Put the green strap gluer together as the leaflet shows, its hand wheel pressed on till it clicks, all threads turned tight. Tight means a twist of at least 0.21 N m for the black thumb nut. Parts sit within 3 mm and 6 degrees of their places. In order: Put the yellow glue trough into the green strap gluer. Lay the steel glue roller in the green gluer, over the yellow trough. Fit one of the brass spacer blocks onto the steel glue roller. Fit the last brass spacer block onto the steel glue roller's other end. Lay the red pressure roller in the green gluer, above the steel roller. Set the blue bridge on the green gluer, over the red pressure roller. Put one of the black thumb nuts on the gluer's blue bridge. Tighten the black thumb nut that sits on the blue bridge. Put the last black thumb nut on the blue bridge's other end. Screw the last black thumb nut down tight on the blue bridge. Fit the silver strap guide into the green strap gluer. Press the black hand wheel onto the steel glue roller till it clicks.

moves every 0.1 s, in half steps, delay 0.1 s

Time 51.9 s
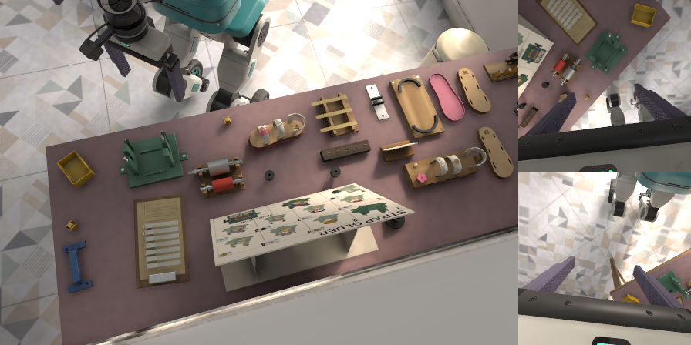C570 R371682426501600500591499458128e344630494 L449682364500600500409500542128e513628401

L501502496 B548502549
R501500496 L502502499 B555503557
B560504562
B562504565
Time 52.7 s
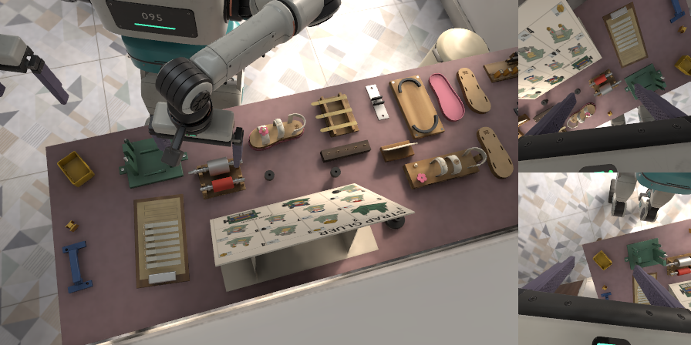C570 R387683351500600501600500492128e338630406 L482682320500600500400500507128e529628378

B531501533
B519500520
R499500504 B506500509
R497500503 L498498501 B497500513
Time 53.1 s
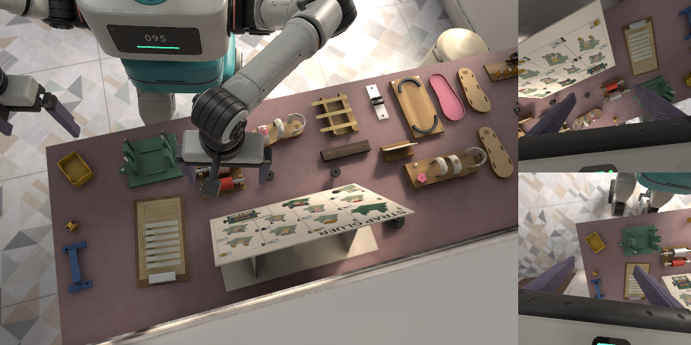C570 R394683337500600501600500500128e341630388 L491683313500600500400500500128e533628374

B491500529
R502498501 B488500544
L504500501 B487499550
R502500501 B489499546
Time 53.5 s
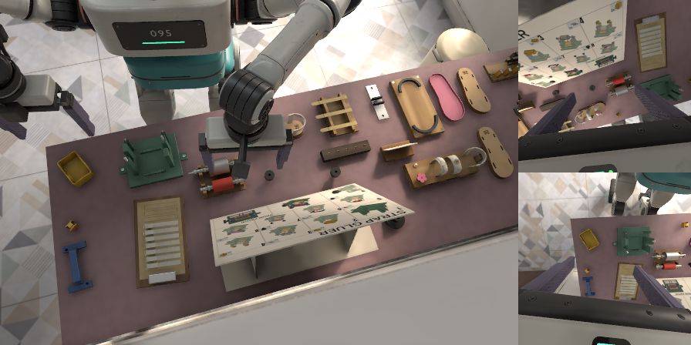C570 R403683337500600501600500509128e344630384 L502682323500600500400500491128e537628384

B493500532
hold
R498500499 L499502498
hold
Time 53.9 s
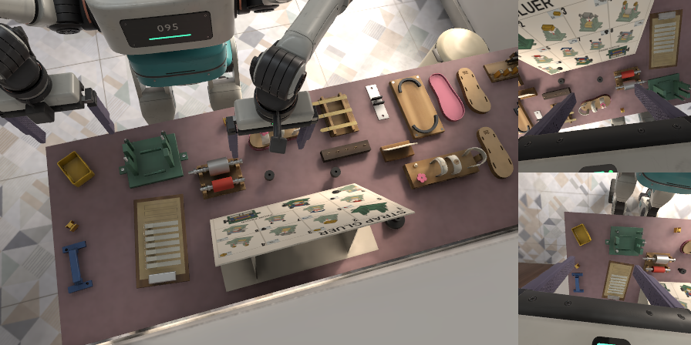C570 R411683337500600501599500517128e350630378 L510682330500600500401500483128e542628397

hold
hold
hold
hold
R496506501500510500460 L508508509500500500460
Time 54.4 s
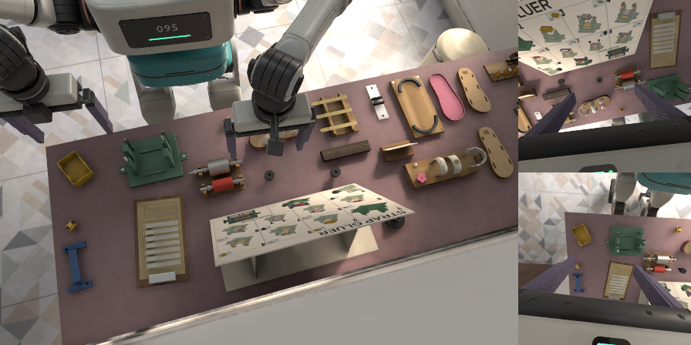C570 R410682337500600501599500517128e349630378 L510682330500600500401500483128e542628397

R491514502500522500460 L519518518500500500460
R487524502500538500460 L536532532500500500460
R480536502500556500500e475520501 L549548546e570528538
R474546503500572500471e466534494 L563562561500500500460e585542551
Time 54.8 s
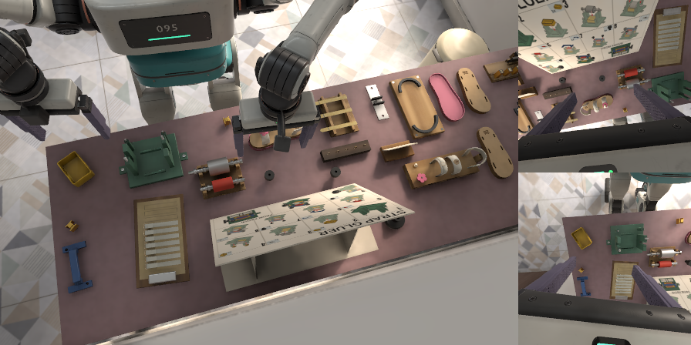C570 R409686337500600501600500500112e348631379 L514686334500600500401500483113e548629401

R470552503500580500500e463536497 L571570568502500501460e591556559
R467554505500586500500e463536499 L576572573502500501460e588566562
R467554505500588500500e465534504 L577572571500500500479
R468554503500586500500e465538504 L566564564e563570563
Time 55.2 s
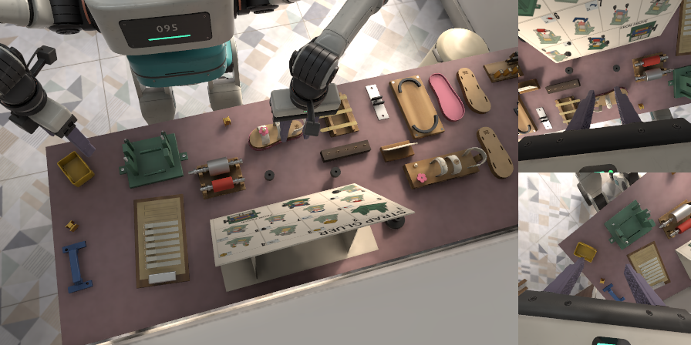C570 R402697338500600501583500444085e340638378 L530701348500600500401500483033e567641413

R468554503500586500500e467538505 L555554554502500499500e548570548
R468554503500588500500e467542505 L539538537
R468554503500588500500e469542505 L525522522
R468554503500586500500e470544508 L511508512
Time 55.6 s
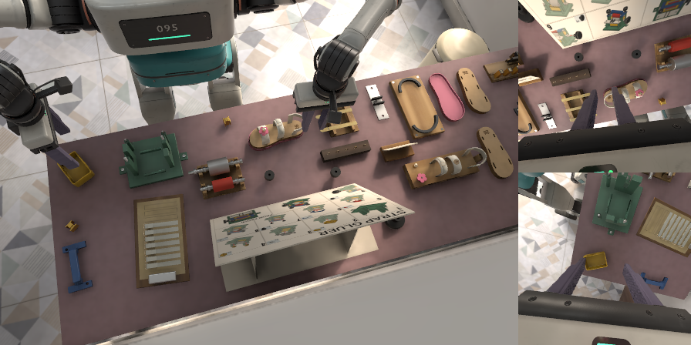C570 R394710339500600500522500402083e330650380 L543714360500600500401500483031e579656426

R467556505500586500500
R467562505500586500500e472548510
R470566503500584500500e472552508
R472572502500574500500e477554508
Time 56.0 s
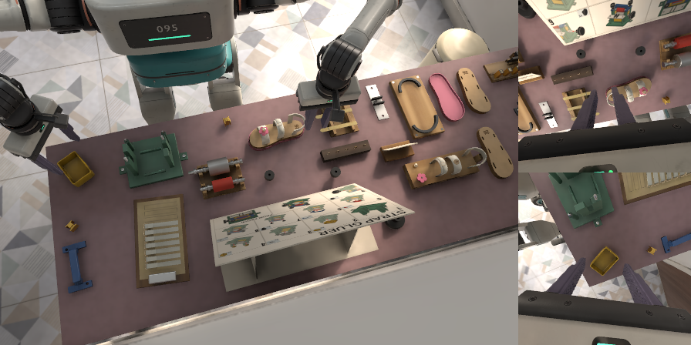C570 R387724340500600500457501410083e324660382 L543714361500600500401500483031e579656427

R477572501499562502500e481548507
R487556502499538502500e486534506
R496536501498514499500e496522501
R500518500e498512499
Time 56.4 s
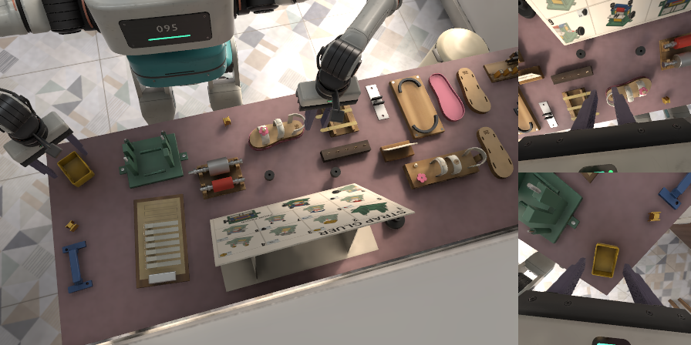C570 R383738340500600500426500432083e321668383 L543715361500600500401500483031e579657427

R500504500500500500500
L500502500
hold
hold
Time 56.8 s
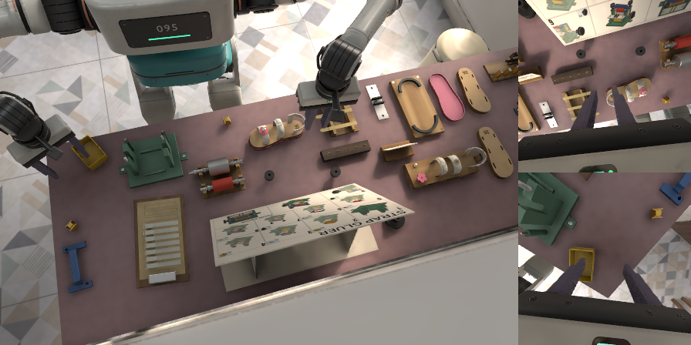C570 R383739340500600500426500433083e321669383 L543715361500600500401500483031e579656427

R500490500
R503476503
R509462513
R514456523500502500500
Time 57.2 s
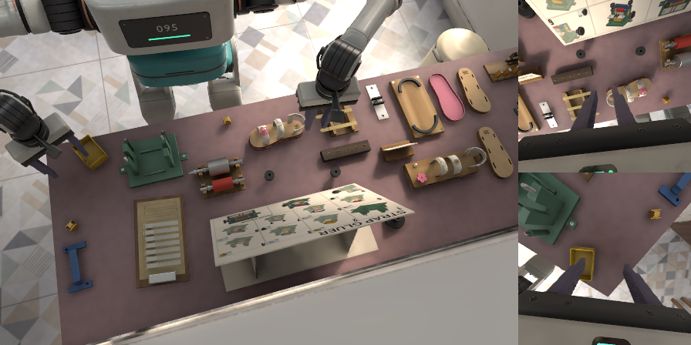C570 R383735341500600500426500433083e321668383 L543715361500600500401500483031e579656427

R524470539500504500500
R532496552
R528522546500502500500
R518540530
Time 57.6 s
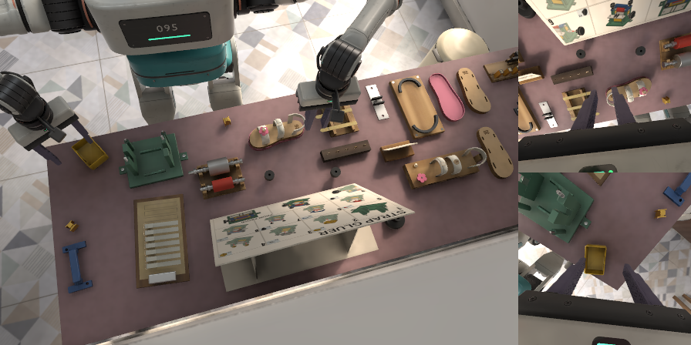C570 R389731350500600499425499434083e322666383 L543715361500600500401500483031e579656427

R510540516502502499500
R505530506
R501516502
hold
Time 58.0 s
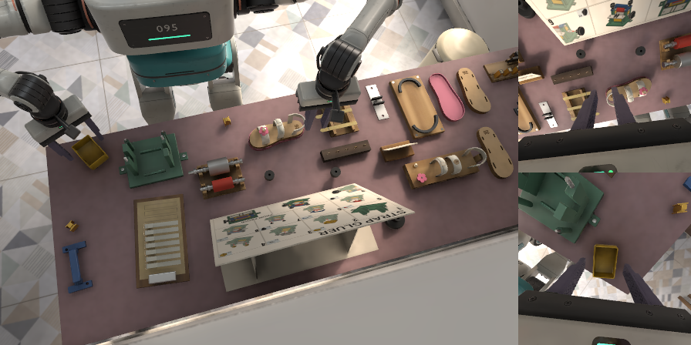C570 R391738353500600500424500435083e322668382 L543715361500600500401500483031e579656427

hold
hold
R498510499500498500500
R498524499500496500500
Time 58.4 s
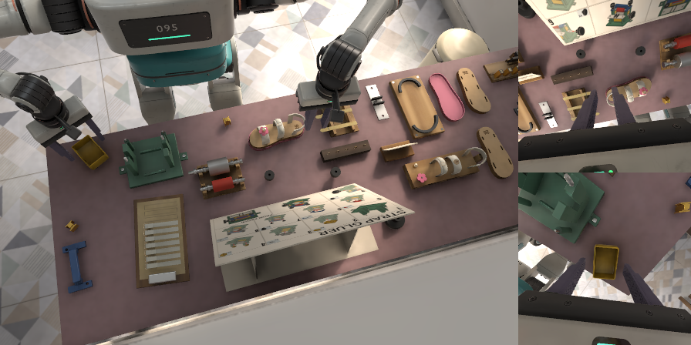C570 R391739353500600500424500435083e322668382 L543715361500600500401500483031e579656427

R498536501500494500500
R496540501500494500500e498506501
R498536501498494499500
R498528501498494499500
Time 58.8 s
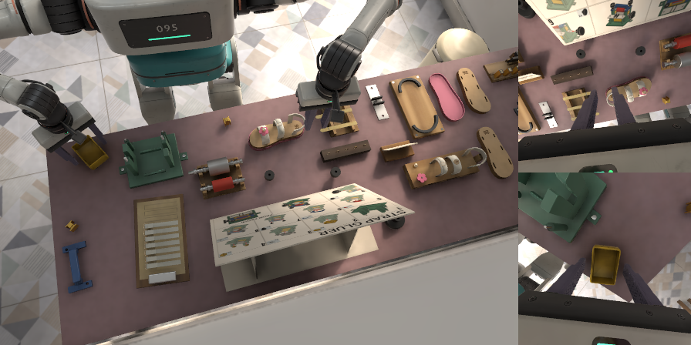C570 R390748353500600500428500431083e321670382 L543715361500600500401500483031e579657427

R498516501
R500504500
hold
hold
R500500500500500500471
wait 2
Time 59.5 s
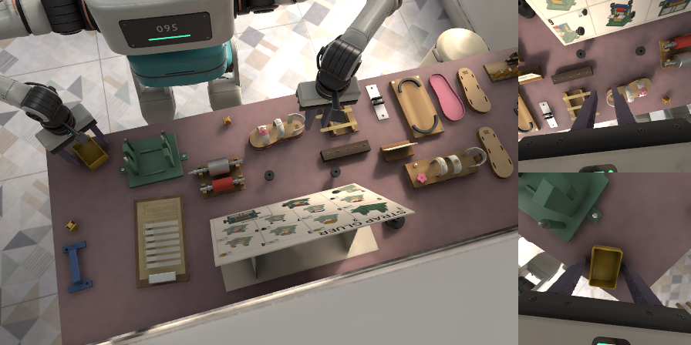C570 R390750353500600500429500430083e321671382 L543715361500600500401500483031e579657427

hold
hold
hold
R500498500
R500486500500500500495
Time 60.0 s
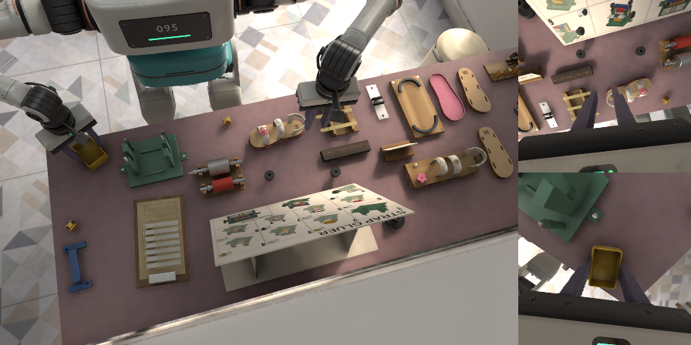C570 R390750353500600500429500430058e321671382 L543715361500600500401500483031e579657427

R500468500
R501440498
R507414498502496501500
R528400498502480501500e524448482
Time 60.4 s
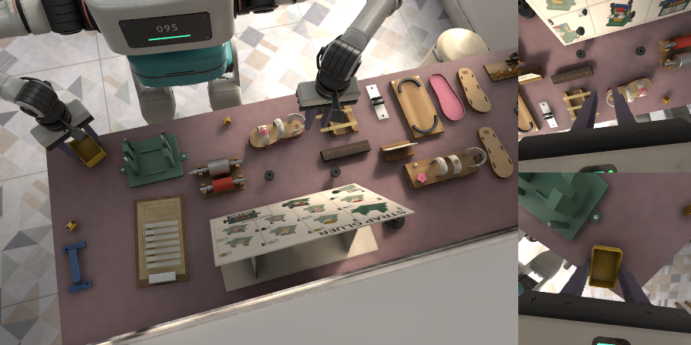C570 R390742353501600499429500430057e321670383 L543715361500600500401500483031e579657427

R552400493499464502500e543430463
R585420490499442502500e568422441
R608444487502424501500e591426427
R622462485502416501500e604442425
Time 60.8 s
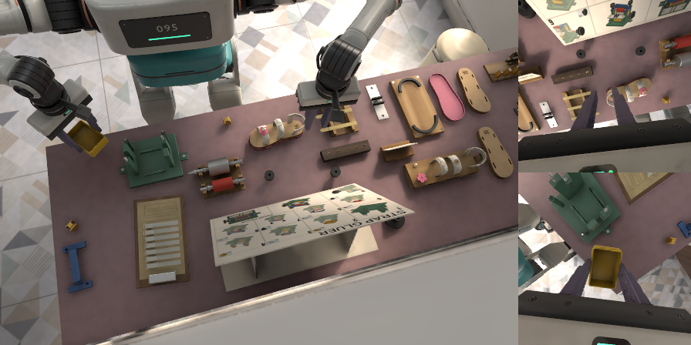C570 R404720351499600500457500410057e336652371 L543715361500600500401500483031e579656427

R622474485501418498500e606462432
R607488486499428498500e592480444
R585500488499442498500e573492457
R552512493501464498500
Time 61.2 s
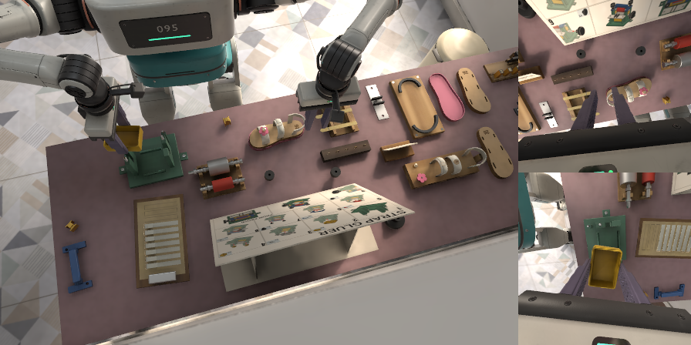C570 R427715349499600500508500400057e353646360 L544715361500600500401500483031e579656427

R525520495501484498500
R507514498499494498500
hold
hold
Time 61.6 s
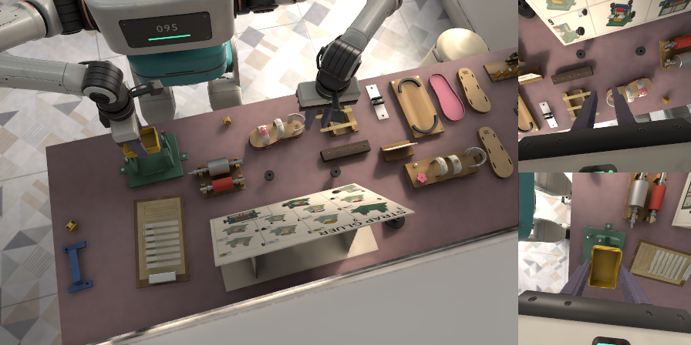C570 R434718348500600500526500404057e359647356 L543715361500600500401500483031e579656427

R501500498
R501502498
R500514500
R500530500501502498500
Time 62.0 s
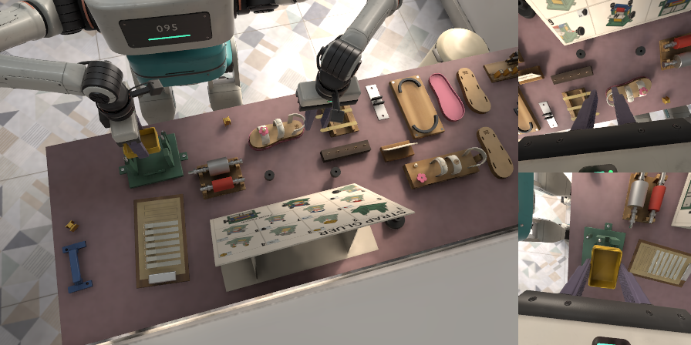C570 R434718347500600500526500403057e359647356 L543715361500600500401500483031e579656427

R499550498
R499566498
R500580500e505528485
R500586500e509528484
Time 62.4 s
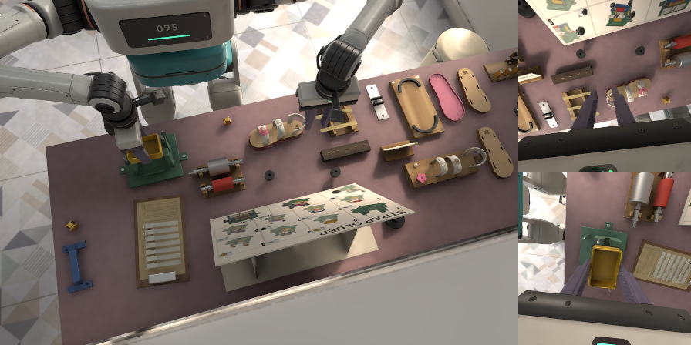C570 R434731347501600500525500403057e360653353 L543715361500600500401500483031e579657427

R499570502
R500548500
R500532500
R500520500
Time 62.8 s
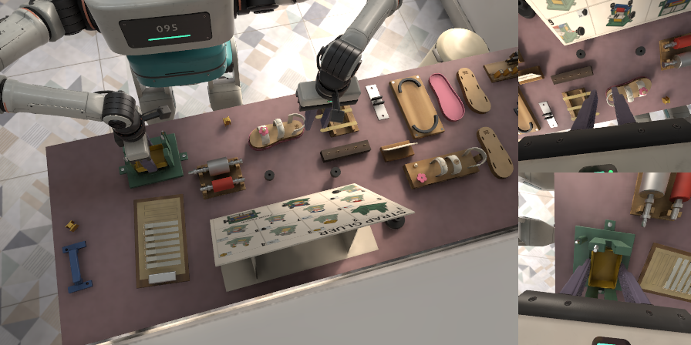C570 R434745347501600500525500403057e361658350 L543715361500600500401500483031e579657427

R500510500
hold
hold
R500500500500500500511
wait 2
R500498500
